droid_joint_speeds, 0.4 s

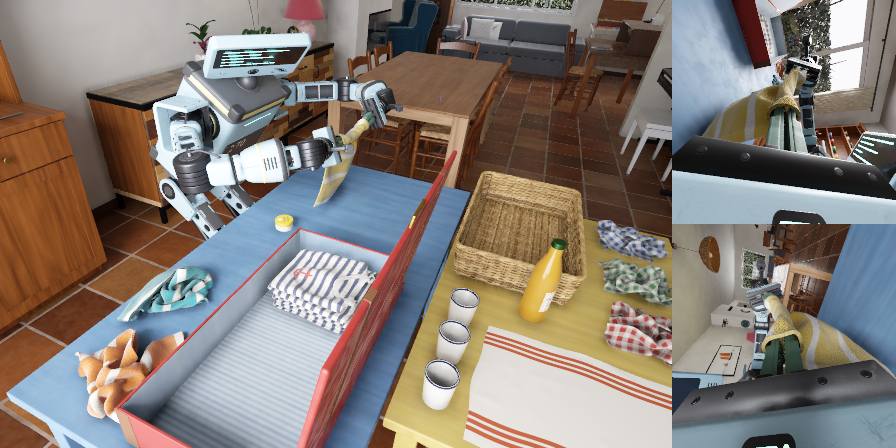R joints 124 50 -82 92 161 -51 173, 562 -96 249, -2 98 -17, 43 -15 -89, 5. L joints 124 50 -82 93 160 -51 173, 560 100 249, -1 -98 -17, -43 -15 89, 4. Torso joints 289. Base. Camera 1074 -1236 740, -35 77 -54, 90 43 4

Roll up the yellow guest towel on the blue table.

[0.14, -0.30, -0.08, -0.60, 0.08, -0.25, -0.04, 1.00, 0.08, -0.32, 0.02, -0.61, 0.02, -0.30, -0.03, 1.00, 0.000, 0.000, 0.000, 0.000]
